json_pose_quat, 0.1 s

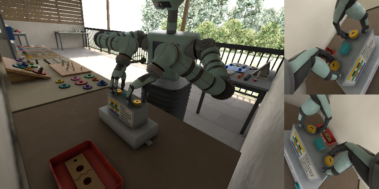R 566 26 934, 0 0 -100, 98 18 0, 42, tips 12 12 104, 20 67 105, 5 66 105. L 586 146 934, 0 0 -100, -89 45 0, 41, tips 13 -13 104, 20 -66 105, 6 -66 105. Base. Camera 947 408 1185, -74 -50 -44, -59 81 7
{"right": {"position": [0.566, 0.026, 0.934], "rotation": [0.001, 0.638, 0.770, -0.001], "gripper": 0.042, "thumb": [0.012, 0.012, 0.104], "index": [0.020, 0.067, 0.105], "middle": [0.005, 0.066, 0.105]}, "left": {"position": [0.586, 0.146, 0.934], "rotation": [0.002, 0.523, -0.853, 0.002], "gripper": 0.041, "thumb": [0.013, -0.013, 0.104], "index": [0.020, -0.066, 0.105], "middle": [0.006, -0.066, 0.105]}, "base": [0.000, 0.000, 0.000]}

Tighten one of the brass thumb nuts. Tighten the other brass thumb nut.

{"right": {"position": [0.566, 0.024, 0.935], "rotation": [0.001, 0.487, 0.873, -0.001], "index": [0.020, 0.066, 0.105], "middle": [0.004, 0.066, 0.105]}, "left": {"position": [0.585, 0.144, 0.935], "rotation": [0.002, 0.669, -0.743, 0.002]}}
